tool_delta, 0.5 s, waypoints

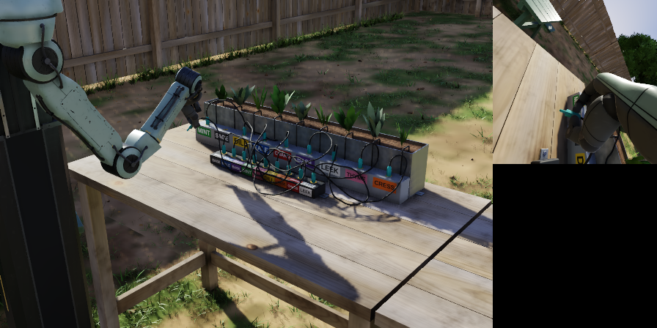R -206 628 1900, 25 94 24, -39 -13 91, 0, tips 22 41 128, 25 66 131, 8 54 76, -14 52 67. Base. Camera 760, -1 38 92, 100 3 0

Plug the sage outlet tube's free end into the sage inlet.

R382552506489430474499t504522488i504480486m500500500r500500500 B500500500
